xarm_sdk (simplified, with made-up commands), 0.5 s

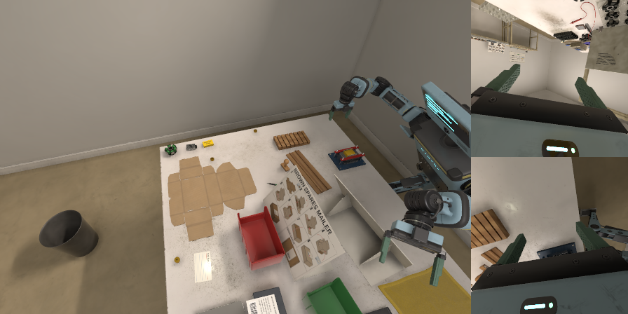R 501 -413 159, 0 0 -100, -99 -11 0, 100. L 732 551 416, 50 80 -33, -83 55 10, 110. Base. Camera 1195 700 1107, -1 -66 -75, -100 5 -3
right.set_servo_cartesian([500.5, -413.4, 158.8, 179.9, -0.1, -83.7])
right.set_gripper_position(771)
left.set_servo_cartesian([731.8, 550.8, 416.4, 163.9, 69.7, -138.9])
left.set_gripper_position(850)
base.move(0.0, 0.0, 0.0)

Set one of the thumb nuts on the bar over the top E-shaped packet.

right.set_servo_cartesian([501.1, -414.4, 158.1, 179.8, 0.0, -83.7])
left.set_servo_cartesian([732.4, 549.8, 416.5, 163.7, 69.7, -139.1])
base.move(-13.6, 25.7, -1.0)
